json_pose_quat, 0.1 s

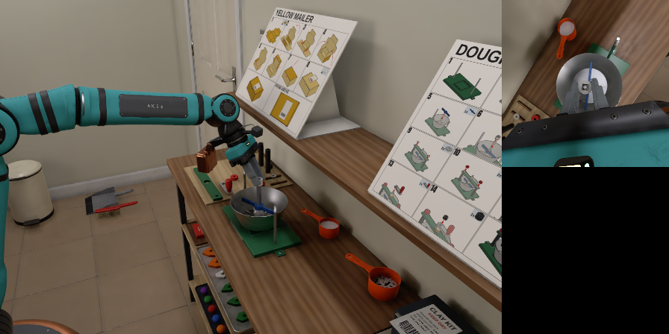R 846 84 166, 38 -31 -87, -62 -78 1, 23. Base. Camera 557 -900 722, 23 86 -45, 96 -27 -2
{"arm": {"position": [0.846, 0.084, 0.166], "rotation": [0.087, 0.914, -0.318, 0.235], "gripper": 0.023}, "base": [0.000, 0.000, 0.000]}

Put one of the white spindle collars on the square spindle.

{"arm": {"position": [0.846, 0.084, 0.149], "gripper": 0.001}}
